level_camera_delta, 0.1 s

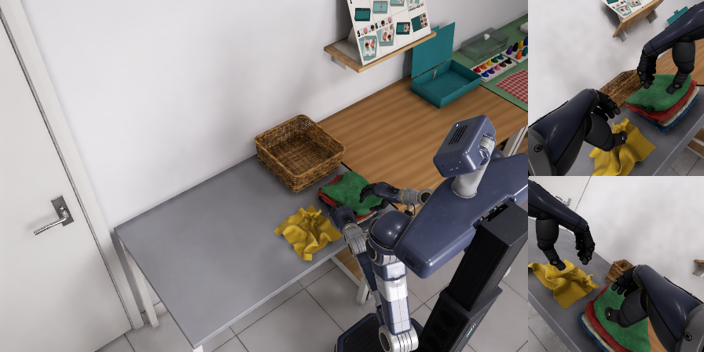R 390 1442 1214, -47 86 17, -73 -49 47, 35, tips 15 22 124, 21 71 126, 4 71 126, -13 72 121, -27 74 109. L 289 1442 1139, -4 86 51, 23 50 -84, 35, tips 15 -22 124, 21 -71 125, 4 -72 125, -13 -72 122, -27 -74 109. Base. Camera 2389, 0 73 69, 100 0 0

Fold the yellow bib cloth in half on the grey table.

R499500500500500500501t500500500i500500500m500500500r500500500l500500500 L499500500500500500501t500500500i500500501m500500500l499501500 B504555499
